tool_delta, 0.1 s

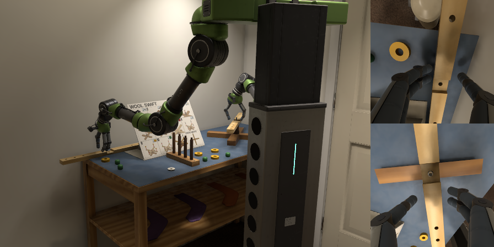R 305 410 2047, 6 100 4, 96 -4 -28, 59, tips 0 -39 145, 12 38 147, -12 38 147. L -418 506 1709, 0 100 0, -67 0 75, 51, tips 0 60 145, 12 -9 147, -12 -8 147. Base. Camera 1351, 0 21 98, 100 0 0

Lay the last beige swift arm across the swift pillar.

R500500500500500500501t500500500i500501500m500500500 L499500518500500500501t500500500i500500500m500500500 B500500500
